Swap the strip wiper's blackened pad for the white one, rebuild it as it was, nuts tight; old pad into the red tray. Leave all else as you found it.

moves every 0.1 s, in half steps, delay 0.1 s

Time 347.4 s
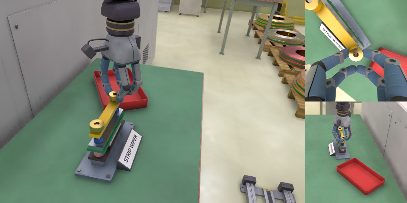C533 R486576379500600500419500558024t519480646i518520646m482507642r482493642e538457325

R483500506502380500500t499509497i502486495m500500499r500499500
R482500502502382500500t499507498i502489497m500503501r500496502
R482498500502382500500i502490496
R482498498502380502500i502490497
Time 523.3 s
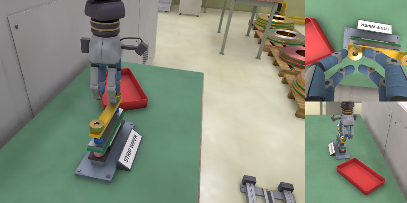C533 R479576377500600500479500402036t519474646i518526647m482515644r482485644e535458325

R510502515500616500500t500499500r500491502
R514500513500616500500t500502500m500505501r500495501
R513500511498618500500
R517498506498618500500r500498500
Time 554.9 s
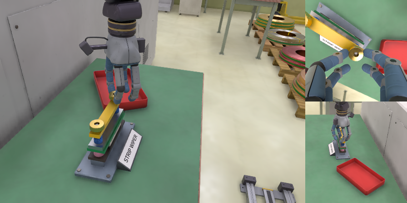C533 R487576378499600500458499591028t519478647i518521647m482519646r482480646e540456324

Rt500511497i500488496m500489496r500510496
Rt500513495i500483493m500485494r500515494
R500500500500498500500t500512496i500484494
R500500502500490500500t500513496i500482494r500508498
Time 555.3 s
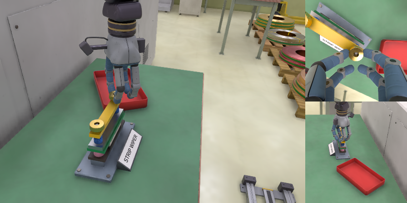C533 R487576378500600500458500591024t519480646i518520646m482507642r482492641e540456324

R498500502500478500500r500503500
R496500504500458500500m500497500
R495500507500438500500t500512496i500483494m500498500
R491500509500416500500t499510496i500485495m500500501r500499500
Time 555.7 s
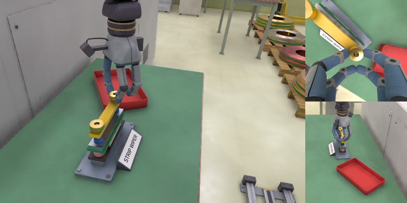C533 R487576379500600500435500576024t519481646i518521646m482506642r482493642e539456324

R487500510502398500500t499508497i500488496m500502501r500497501
R485500508502388500500t499507498i500489497m500504502r500496502
R485498508502386500500t499506499i500491498m500505502r500495502
R484500504502386500500t499506498i500492497
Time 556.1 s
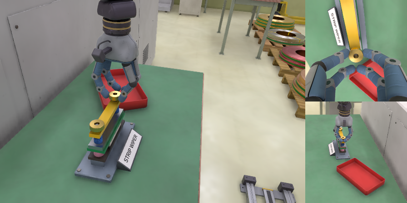C533 R484576380500600500401500512024t519480647i518520647m482509644r482489644e537458325

R482500500502386502500i500493498m500503501
R482500498500386502500t499505498i500494498m500503500r500497500
R485500492500386500500m500503501r500497501
R485500490502386500500t499508497i500491497m500498499r500502499
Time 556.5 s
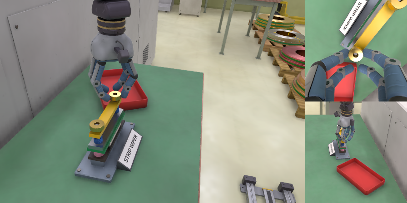C533 R481576379500600500422500438025t519479647i518520647m482513645r482486645e536458326

R488498485502386500500t500511496i500487496m500494498r500506498
R492498485502386502500i500488496
R494500483500386500500t499512496i500486496m500494498r500506498
R498500482500386500500t499510497i500489497m500499500r500501500
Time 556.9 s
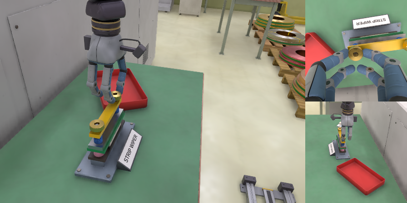C533 R479576377500600500480500402024t519480647i518520646m482508643r482491643e535458324

R498500484500390500500
R502498486500406502500t499508497i500491497m500503501r500497501
R505500489500430500500t499507498i500493498m500506502r500495502
R503500494500460500500
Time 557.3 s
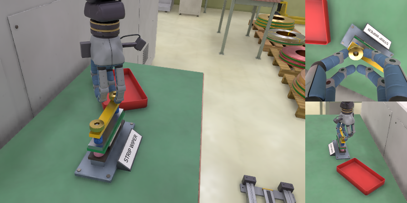C533 R479576374500600500552500415025t519480647i518520647m482509644r482490643e536457323

Rt500505499i500495499m500506502r500494502
Rm500503501r500496501
Rt500507498i500493498m500501500r500499500
Rt500505498i500494498m500499499
R500500500500506500500t500502500i500498500m500499500
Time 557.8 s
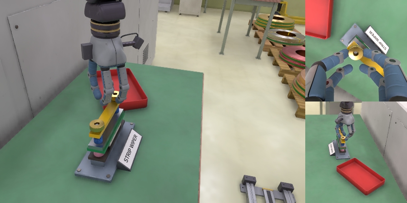C533 R479576373500600500558500418025t519479647i518521647m482514645r482485645e536457322

R500500500500514500500t500499500i500501500m500501500
R498500504500528500500r500499500
R497500506500544500500t500499500i500501500m500502500
R497502510500574500500i500502500m500502500r500498500
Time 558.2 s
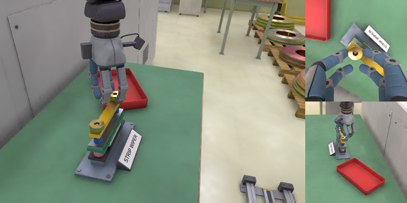C533 R479576374500600500546500411028t519478647i518522647m482514645r482485645e536457323

R498500514500600500500t500497499i500503499m500504500r500496500
R500500518498612500500t500494499i500506500m500510501r500491501
R502500518498614500500t500493499m500511501r500490501
R506502517498616500500t500497500i500504500m500509501r500491501
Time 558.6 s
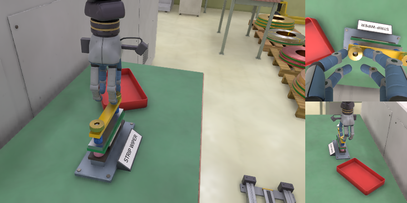C533 R479576377500600500480500402036t519473647i518525647m482520645r482480645e535458324

R510500515500616498500
R514500513500616498500m500503501r500497501
R513500509500616500500
R515500506498616500500
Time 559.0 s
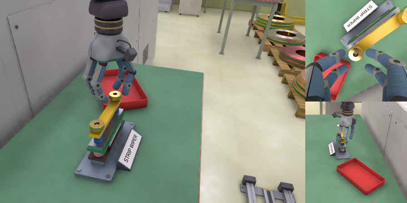C533 R481576380500600500415500448040t519472647i518528647m482527646r482473646e536458326

R517500504498616500500
R518502500498616500500
R518500496500616500500
R515500492500616500500
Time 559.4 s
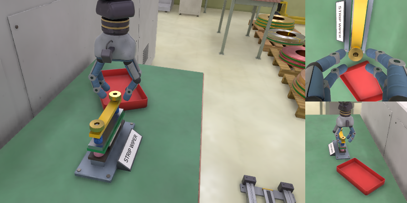C533 R484576380500600500401500516040t519472647i518528647m482528647r482472647e538458326

R515500490500616498500
R513500488498616500500
R508500485498616500500
R506500483498616500500
